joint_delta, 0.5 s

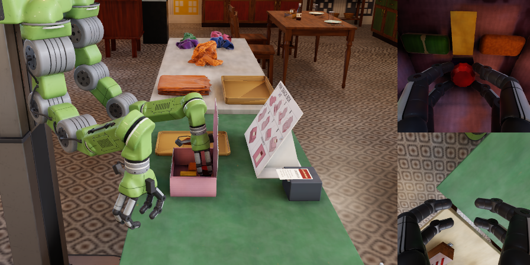R joints 47 -14 78 52 114 156 17, 366 -502 160, 0 0 -100, 64 76 0, 34, tips 18 -25 131, 18 25 130, -18 25 131, -18 -25 131. L joints -25 7 32 67 135 120 74, 540 4 47, 17 0 -98, -1 100 0, 30, tips 19 22 146, 18 -24 146, -18 -25 147, -18 22 147. Torso joints 712. Base. Camera 513 -1434 797, 0 92 -39, 100 0 1

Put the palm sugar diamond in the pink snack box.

R500500500500500500500499i500500500m500499500r500500500 L500499500501500500500526t500514500i500487500m500488500r500515500 B500500500
